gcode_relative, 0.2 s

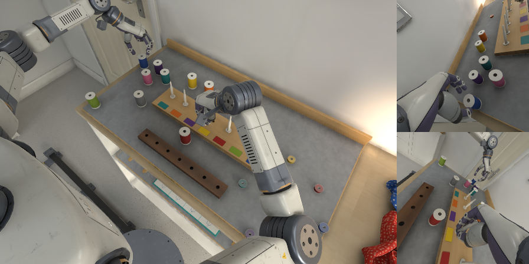R 522 8 95, 2 5 -100, 26 97 5, 1, tips 15 38 124, 24 55 125, 6 54 125, -10 41 61, -22 41 55. L 640 443 90, 0 0 -100, -71 71 0, 43, tips 15 -18 125, 24 -76 126, 6 -76 125, -10 -41 66, -21 -39 59. Camera 167 -262 672, 43 37 -82, 63 -78 -2

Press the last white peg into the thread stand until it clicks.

T1 G91 G1 X28.2 Y0.6 Z-10.5 A0.8 B-0.3 C0.1 S0.0
T1 M100 (thumb) 0.1 2.3 -1.4
T1 M100 (middle) 0.0 -1.0 -0.8
T1 M100 (ring) -0.3 1.2 -1.2
T2 G91 G1 X0.0 Y0.0 Z0.0 A0.0 B0.0 C0.0 S42.5
